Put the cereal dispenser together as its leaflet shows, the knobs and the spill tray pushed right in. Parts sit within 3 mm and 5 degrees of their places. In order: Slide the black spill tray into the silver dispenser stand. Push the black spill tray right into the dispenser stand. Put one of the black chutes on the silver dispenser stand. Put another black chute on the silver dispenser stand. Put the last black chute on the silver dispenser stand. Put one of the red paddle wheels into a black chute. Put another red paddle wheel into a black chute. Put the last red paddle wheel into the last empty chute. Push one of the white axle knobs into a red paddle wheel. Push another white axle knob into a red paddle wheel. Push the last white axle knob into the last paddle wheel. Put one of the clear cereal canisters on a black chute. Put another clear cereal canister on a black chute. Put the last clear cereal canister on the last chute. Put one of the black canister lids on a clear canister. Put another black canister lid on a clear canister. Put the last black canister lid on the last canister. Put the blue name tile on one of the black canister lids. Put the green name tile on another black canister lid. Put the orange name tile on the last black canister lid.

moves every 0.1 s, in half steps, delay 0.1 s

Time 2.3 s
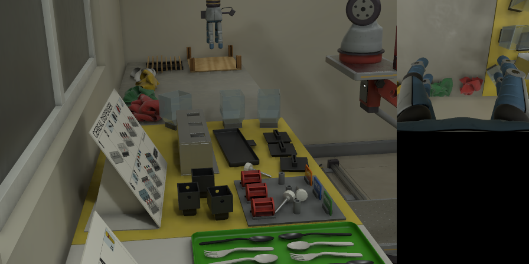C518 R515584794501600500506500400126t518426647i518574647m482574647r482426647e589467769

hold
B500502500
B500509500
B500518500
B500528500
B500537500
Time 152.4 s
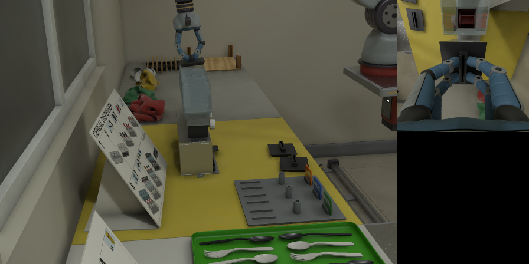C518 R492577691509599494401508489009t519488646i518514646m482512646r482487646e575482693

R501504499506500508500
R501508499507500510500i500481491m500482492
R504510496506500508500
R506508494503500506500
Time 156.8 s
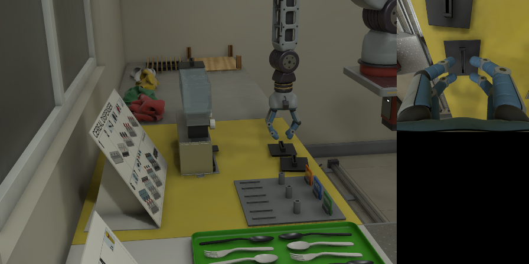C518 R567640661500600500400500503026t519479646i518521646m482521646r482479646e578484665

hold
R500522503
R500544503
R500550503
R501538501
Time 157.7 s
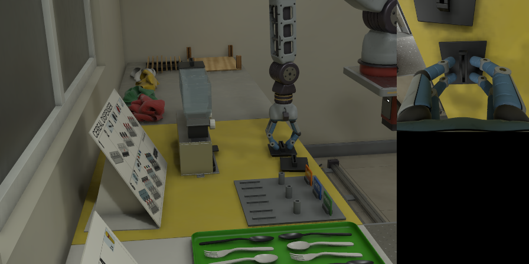C518 R567650661500600500400500503026t519479646i518521646m482521646r482479646e572493663

hold
Rt500501500i500499500m500499500r500501500
Rt500504500i500496500m500495500r500504500
hold
R500500500501500499500t500504500i500496500m500495500r500504500
Rt500504500i500496500m500495500r500504500
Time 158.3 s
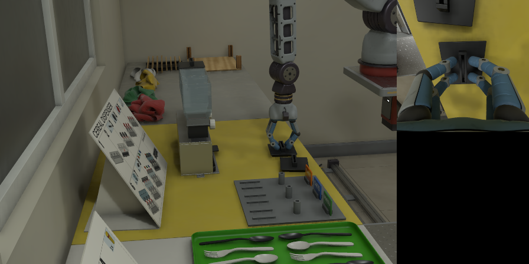C518 R567650661500600500400500503019t519483646i518518646m482517647r482482646e572493663

Rt500504500i500496500m500495500r500504500
Rt500504500i500496500m500495500r500504500
Rt500502500i500496500m500500499r500501500
Rt500502499i500496499m500495498r500504499
Rt500507497i500489496m500487495r500511496
Rt500512495i500483492m500480492r500518492
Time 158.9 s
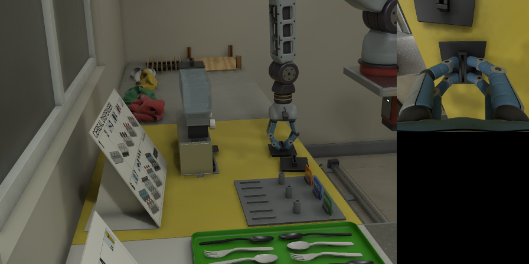C518 R567650661500600500400500503012t519486647i518514647m482514647r482485647e572493663

Rt500513494i500481491m500480491r500519491
R500496500r500519491
R500476500i500483492
R499448501
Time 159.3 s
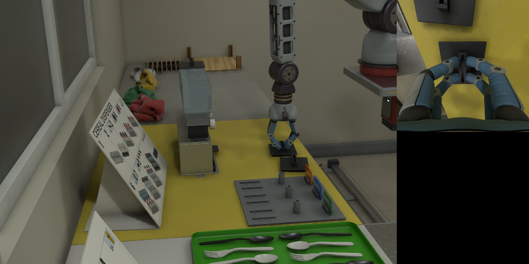C518 R567650661500600500400500503010t519487646i518513646m482512646r482486646e572493663

R494416500
R489392500
R479378499
R466374501500498500500
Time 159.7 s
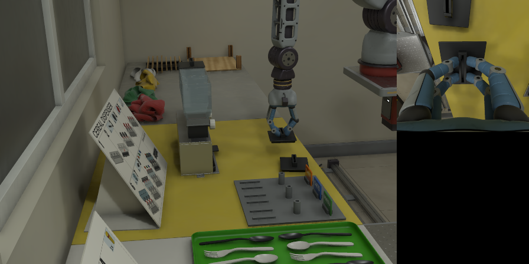C518 R566635661500600500400500503010t519487646i518513646m482512646r482486646e582479666

R455376501
R443380501500498500500
R431388500500498500500
R418394502500496500500
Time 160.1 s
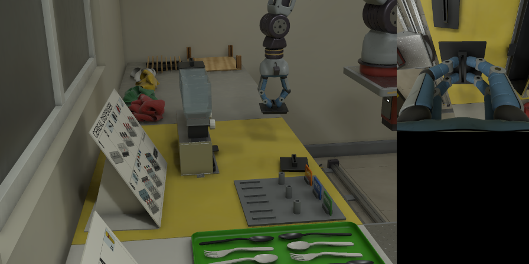C518 R557610662500600500400500502010t519487646i518513646m482512646r482486646e598463674

R410402502
R402408501501496499500
R397416501
R394420501500496500500
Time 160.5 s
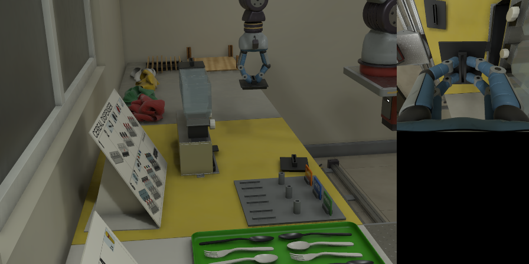C518 R542592662500600500400500500010t519487646i518513646m482512646r482486646e603458678

R393422503500496500500
R393422503501496501500
R391426501501496501500
R391438501499496501500
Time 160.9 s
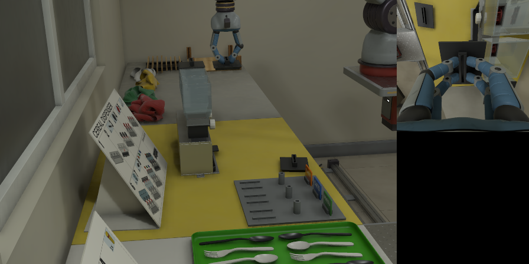C518 R518573663501600500400501496009t519487646i518513646m482512646r482486646e597462679

R407486502499496501500
R429534502
R462556500
R484546499
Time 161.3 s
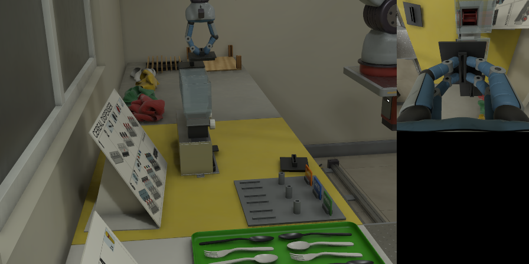C518 R499569663501600500400501494009t519487646i518513646m482512646r482486646e586472679

R499526499
hold
hold
hold
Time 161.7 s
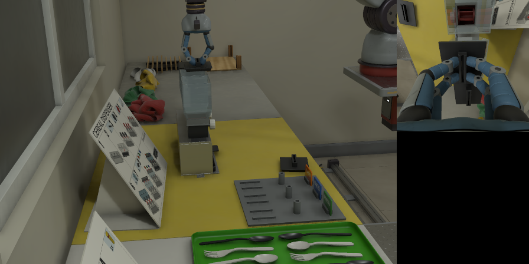C518 R497576663500600500400500494009t519487646i518513646m482512646r482486646e582475678

hold
R492500500497498494500
R482502499493496490500
R479510499493496487500
R484512499493498490500
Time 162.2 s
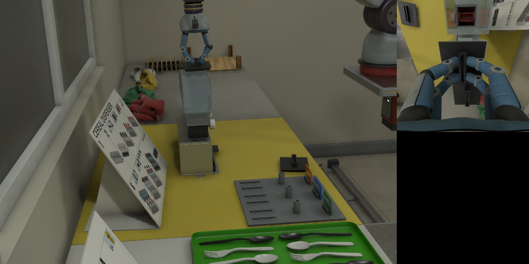C518 R496575663502600499400502493009t519487646i518513646m482512646r482486646e580477679

R489512503
R492506506
R496506504503500503500
R497506500504500507500
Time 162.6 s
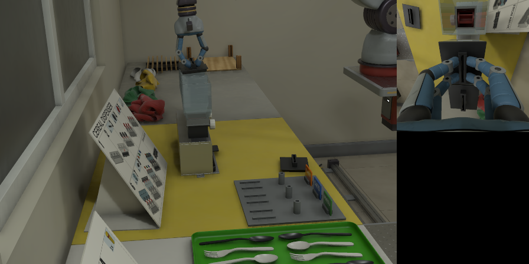C518 R493578663508600495401507492009t519487646i518513646m482512646r482486646e576482680

R503506497506500508500
R503508497506500508500i500482492m500482492r500519491
R504510496504498507500
R503508497503498506500
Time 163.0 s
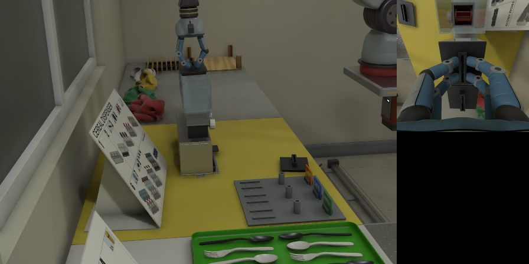C518 R493579663503600498400503492009t519487646i518513646m482512646r482487646e577480678

R501504499503500503500
hold
hold
hold
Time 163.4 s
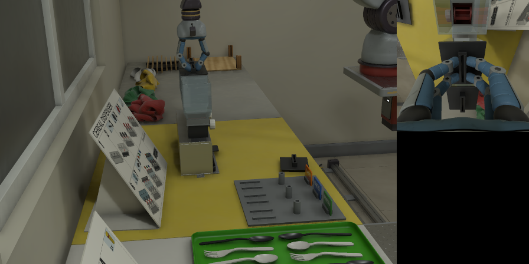C518 R493580663501600500400501491009t519487646i518513646m482512646r482487646e578480678

Rt500506497i500491496m500491496r500510496
Rt500499500i500499500m500499500r500501500
Ri500501500m500501500r500499500
hold
Rt500500499i500501500m500501500r500500499
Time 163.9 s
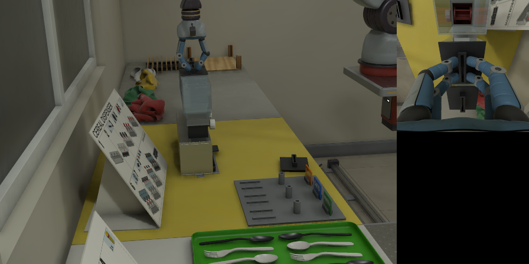C518 R493580663501600500400501491013t519485646i518514646m482513647r482485646e578480678

Rt500499500r500499500
Rt500495500i500505500m500505500r500495500
Rt500494501i500506500m500507500r500494501
Rm500506500r500496500
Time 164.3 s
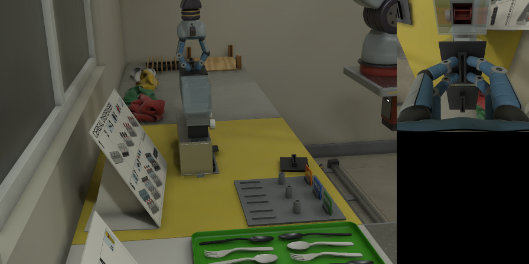C518 R493580663501600500400501491015t519485646i518515646m482515647r482484646e578480678

hold
R501488501
R503464500
R518448492
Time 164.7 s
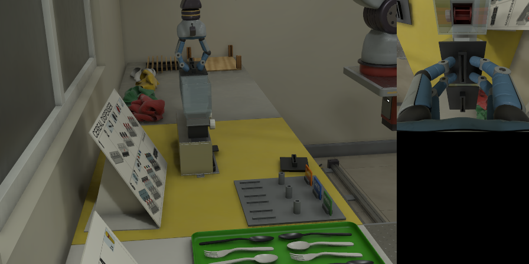C518 R493580663501600500400501491026t519479647i518521647m482521647r482480646e578479678

R545448479500504500500
R574476468500506500500
R594520460500508500500
R602558456500508500500
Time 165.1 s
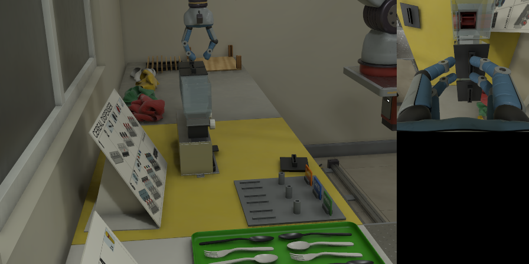C518 R501571659500600500400500493026t519479647i518521647m482521647r482480646e586471677

R605568454500508500500
R605568454500508500500
R605570454499508499500
R606570455499508499500
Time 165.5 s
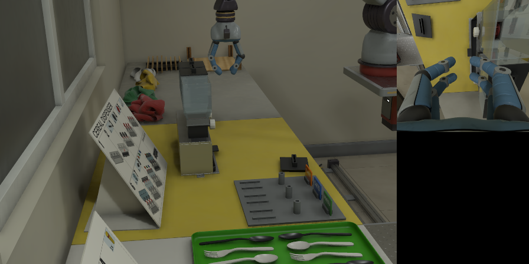C518 R522583650500600500400500499026t519479647i518521647m482521647r482480646e595465672

R605568456499508499500
R605568454500508500500
R604570455500508500500
R602576456499508499500
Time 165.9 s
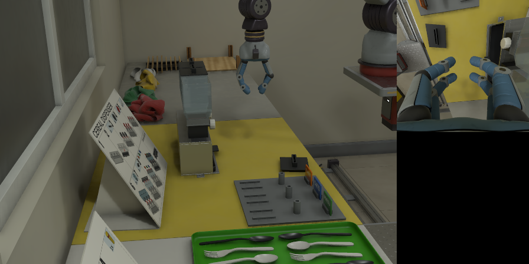C518 R544597641500600500400500505026t519479647i518521647m482521647r482480646e600463666

R597582459499508499500
R585594463499508499500
R571606469500506500500
R552612478500504500500
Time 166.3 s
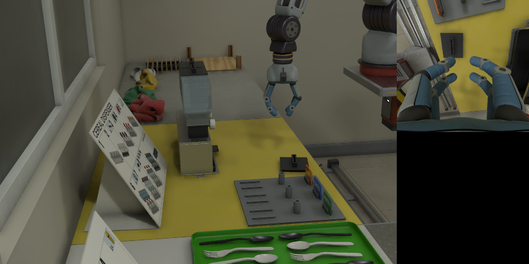C518 R563614632500600500401500511026t519479647i518521647m482521647r482479646e600467655

R534610485
R517592494
R506568497
R501538499
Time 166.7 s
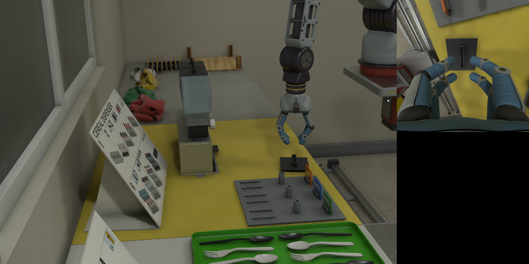C518 R571635629500600501401500512026t519479647i518521647m482521647r482479646e591481643

R500516500
hold
hold
hold
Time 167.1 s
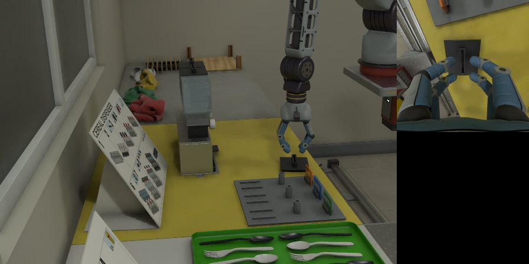C518 R571640629500600500401500512026t519479647i518521647m482521647r482479646e589486641

R500524500500502500500
R500544503
R500552503
R501540501
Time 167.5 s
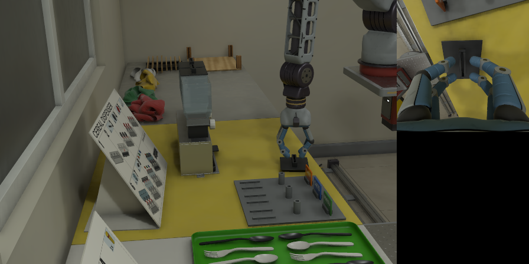C518 R571646629500600500401500513026t519479647i518521647m482521647r482479646e587489640

R500524500
hold
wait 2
Rt500502500i500498500m500498500r500501500
Rt500505500i500495500m500495500r500504500
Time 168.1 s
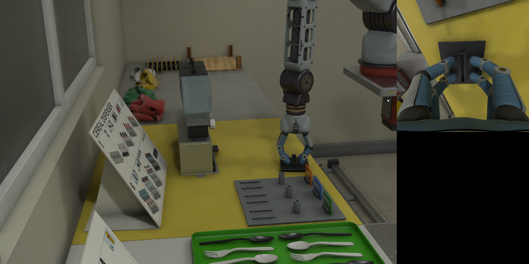C518 R571650629500600500401500513026t519479647i518521647m482521647r482479646e584494638

Rt500505500m500495500
Rt500505500i500495500m500495500r500504500
Rt500505500i500495500m500495500r500504500
Rt500505500i500495500m500495500r500504500
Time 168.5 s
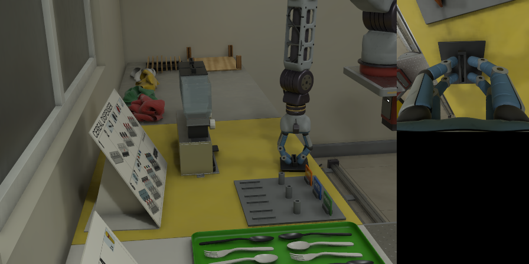C518 R571650629500600500401500513016t519484647i518516647m482516647r482483646e584494638

Rt500501500i500495500m500494500r500504500
Ri500500499m500499499r500502500
R500502500t500507497i500492496m500492496r500507497
Rt500513495i500485493m500485493r500515494
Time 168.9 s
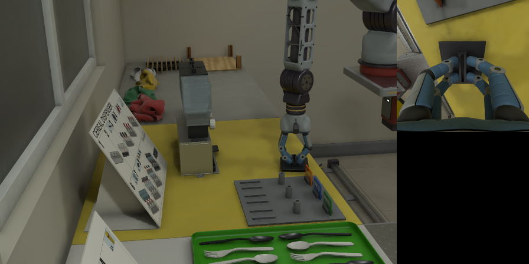C518 R571650629500600500401500513013t519486647i518514647m482514647r482485647e584494638

R500496500t500516493i500479491m500479491r500520491
R500476500m500480491
R499448499
R494414500
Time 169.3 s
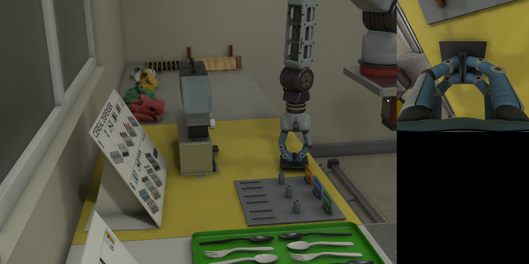C518 R571647629500600500401500513009t519488647i518513646m482512646r482487646e585493639

R489390500
R476374502499498499500
R465372502
R451374505500496500500
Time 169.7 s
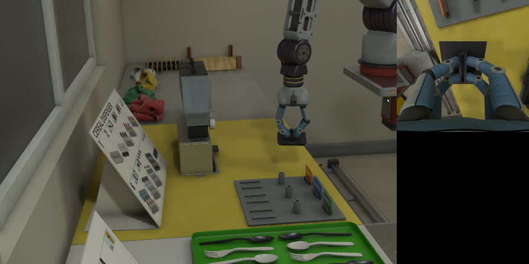C518 R568625629500600499401500512009t519488647i518513646m482512646r482487646e594476647

R441380504
R427386507501494499500
R417394506501494499500
R405404507500492500500
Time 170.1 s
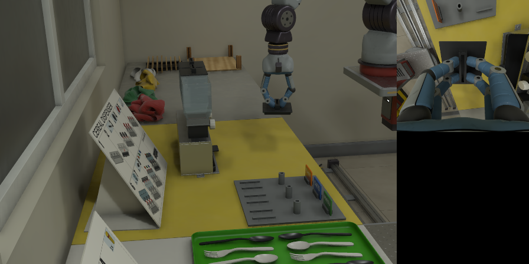C518 R555601631500600499400500509009t519488647i518513646m482512646r482487646e603463659

R398412508500492500500
R391416510500492500500
R390420508501492501500
R390422508501492501500
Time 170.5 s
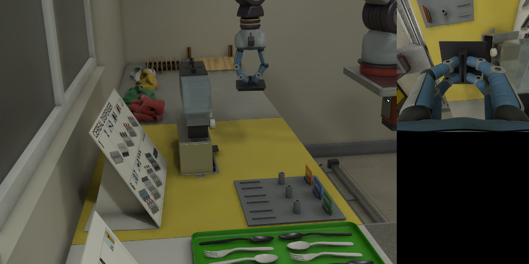C518 R534583632501600499400501504009t519488647i518513646m482512646r482487646e602462665

R390424508501492501500
R387426508500492500500
R390438508500490500500
R404486508500492500500
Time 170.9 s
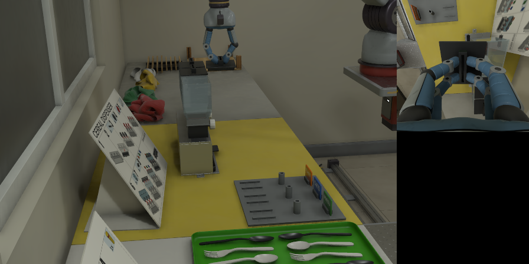C518 R512567634501600500400501498009t519488647i518513646m482512646r482487646e594467666

R427534505500494503500
R458556501
R484546499
R499526499500500500500
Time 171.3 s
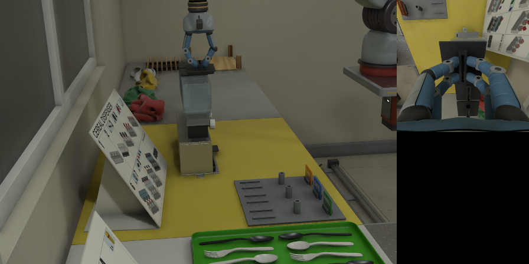C518 R499573635500600500400500494009t519488647i518513646m482512646r482487646e583478665

hold
hold
hold
hold
R492502500496498496500
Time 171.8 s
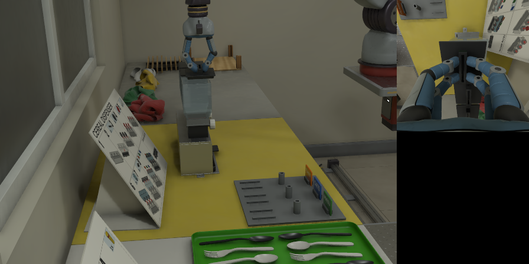C518 R499575635500600500400500494009t519488647i518513646m482512646r482487646e582479665

R484504499493496490500
R480508500493496487500
R484510499493496490500
R487510505
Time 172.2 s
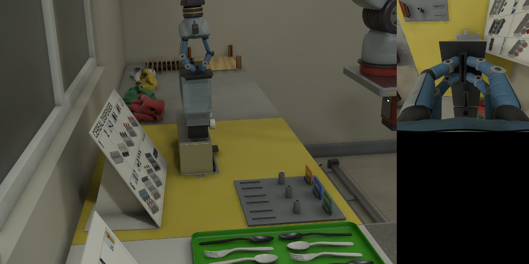C518 R497576635505600497400504492009t519488647i518513646m482512646r482487646e578483665

R492510506
R496506504501500501500
R497506500504500504500
R501506499506500508500
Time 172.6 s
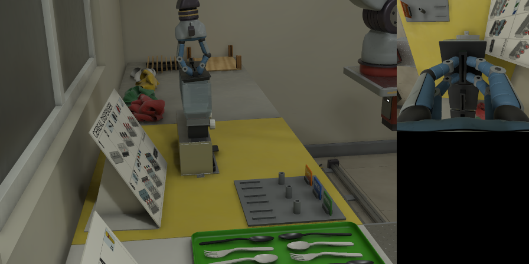C518 R495578636508600494401507491009t519488647i518513646m482512646r482487646e576486666

R504508496507500510500
R506508497506500508500
R504508496
hold
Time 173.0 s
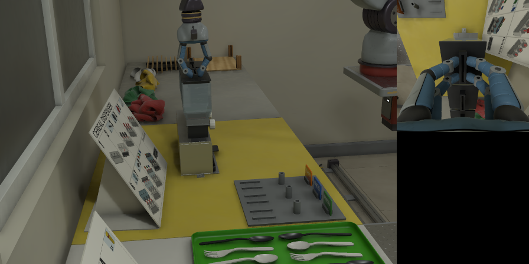C518 R495579635502600499400502491009t519488647i518513646m482512646r482487646e578484664

R500504500501500501500
hold
R500500500
hold
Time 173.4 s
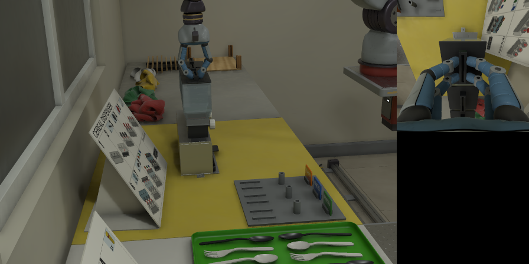C518 R495580635501600500400501491009t519488647i518513646m482512646r482487646e578484664

Rt500507497i500490496m500490496r500510496
Rt500499500i500499500m500499500r500501500
Ri500501500m500501500r500499500
hold
Rt500500499i500501500m500501500r500500499
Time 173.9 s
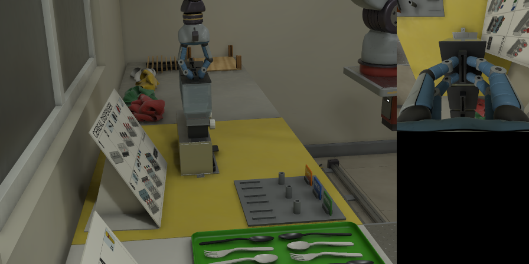C518 R495580635501600500400501491013t519486647i518515647m482514647r482485647e578484664

Rt500499500r500499500
Rt500495500i500505500m500505500r500495500
Rt500494500i500505500m500506500r500494500
Rm500505500r500496500
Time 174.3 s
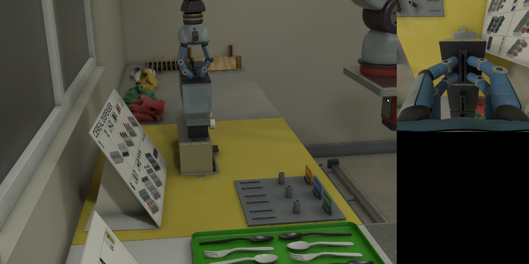C518 R495580635501600500400501491018t519483647i518517647m482517647r482482646e578484664

Rt500498500m500502500r500499500
R500490500
R500470500
R500458500
